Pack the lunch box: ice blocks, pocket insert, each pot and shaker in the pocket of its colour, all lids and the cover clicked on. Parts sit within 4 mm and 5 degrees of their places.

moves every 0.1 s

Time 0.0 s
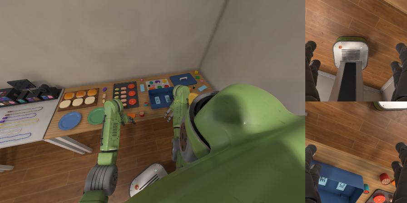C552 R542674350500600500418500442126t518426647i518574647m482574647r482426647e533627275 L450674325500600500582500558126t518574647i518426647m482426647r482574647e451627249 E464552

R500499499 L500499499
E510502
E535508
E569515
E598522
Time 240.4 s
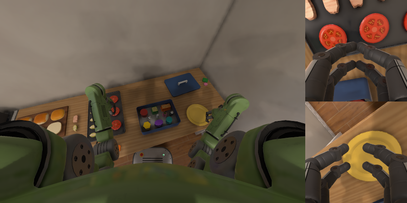C560 R605676310500600500404500528022t518481647i518519647m482519646r482481646e555637253 L425676328501600500499500600000t518507646i518494646m482494646r482506646e444633258 E500560

B502435568
B501433570
Lt500498498 B501431571
B502430572
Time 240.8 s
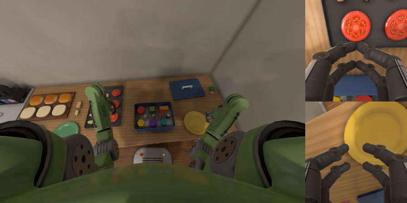C560 R605676310500600500404500528022t518481647i518519647m482519646r482481646e554637253 L424676328501600500499500600000t518507646i518494646m482494646r482506646e444633258 E500560

Lt500498499 B502431572
B502433571
B501435568
B501438565
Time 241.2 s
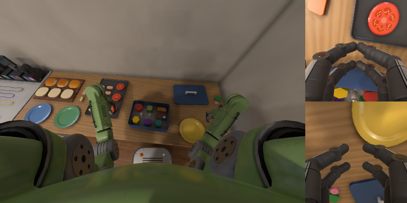C560 R605676310500600500404500528022t518481647i518519647m482519646r482481646e554637253 L424676328500600500499500600000t518508646i518495646m482494646r482506646e443633258 E500560

B501441561
B501446557
Lm500503498 B500451551
B499457545
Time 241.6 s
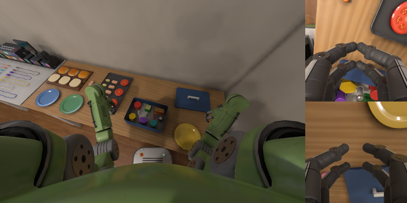C560 R604676310500600500404499528022t518481647i518519647m482519646r482481646e554637253 L424676328500600500499500600000t518508646i518495646m482493646r482506646e444633258 E500560

Lr500497498 B499463538
B500470532
B500477524
B500485516
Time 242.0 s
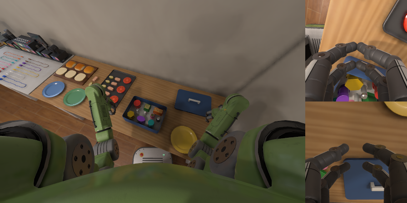C560 R604676310500600500404500528022t518481647i518519647m482519646r482481646e555637254 L424676328500600500499500600000t518508646i518495646m482493646r482507646e445633257 E500560

B500493508
hold
hold
hold
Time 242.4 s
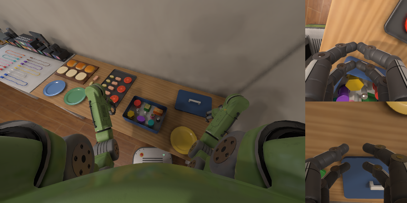C560 R605676310500600500404500528022t518481647i518519647m482519646r482481646e557637253 L424676327501600500499500600000t518508646i518495646m482494646r482507646e447633256 E500560

hold
hold
R510504501498502501500t500499500i500501500m500501500r500499500
R518507503497505501500t500497500i500503500m500503500r500497500
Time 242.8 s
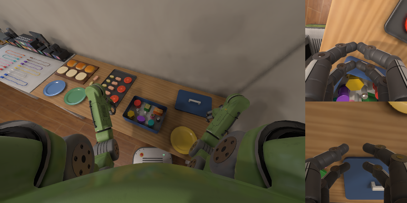C560 R607677310499600499404499530023t518481647i518519647m482519646r482481646e558637255 L424676328500600500499500600000t518508646i518495646m482494646r482507646e446633257 E500560

R526510505495508501500t500496500i500504500m500504500r500495500
R531512506494509502500t500498500i500503500m500503500r500497500
R534513507494509502500t500496500i500505500m500505500r500495500
R534513506494510502500t500497500i500503500m500503500r500497500
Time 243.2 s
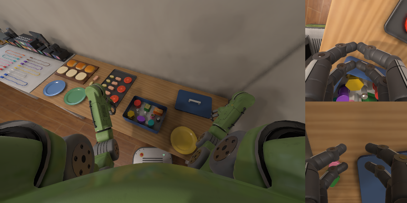C560 R620683313495599491409499541032t518476647i518524647m482524646r482476646e568635263 L424676327500600500499500600000t518508646i518495646m482494646r482507646e446633256 E500560

R534513506494510502500t500494500i500505500m500505500r500495500
R534513506495510502500t500498500i500502500m500502500r500498500
R533513506495509502500t500495500i500506500m500506500r500495500
R532513506495509503500t500498500i500503500m500503500r500497500
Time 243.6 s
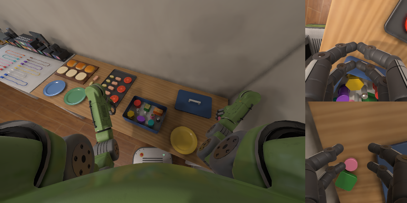C560 R633688315489598483416500554042t518471647i518529647m482529647r482471646e581630273 L424676327500600500499500600000t518508646i518495646m482494646r482507646e446633256 E500560

R525510505496507502500t500496500i500505500m500505500r500495500
R518506503498505501500t500497500
R508502501499503500500i500502500
hold
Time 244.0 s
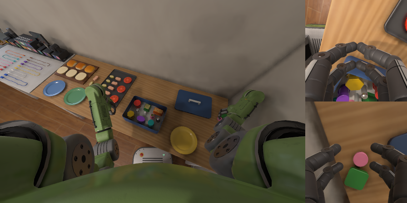C560 R640691316485597480419500559048t518468647i518532647m482532647r482468646e590625279 L424676327500600500499500600000t518508646i518495646m482494646r482507646e446633256 E500560

hold
Lr500496499
hold
hold
R498506501
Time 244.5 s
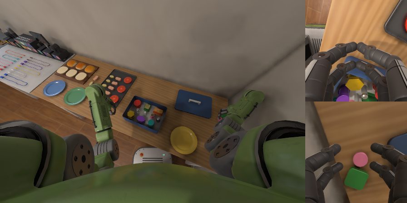C560 R640691316485597480419500559048t518468647i518532647m482532647r482468646e590625279 L424676327500600500499500600000t518508646i518495646m482493646r482506646e446633256 E500560

R497514503
R496521504
R495523504t500503500i500497500m500497500r500502500 Li500503499
R497519503t500509500i500491500m500492500r500508500
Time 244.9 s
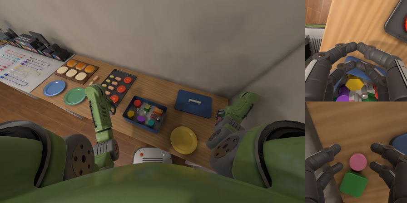C560 R638699318485597480419500559047t518468647i518532647m482532647r482468646e590625280 L424676327500600500499500600000t518508646i518495646m482493646r482506646e446633256 E500560

R498512501501500499500t500512500i500488500m500488500r500512500
R499505499t500501500i500496500m500496500r500505500
Rt500504499i500494499m500494499r500506499
Rt500507498i500491497m500489497r500510497
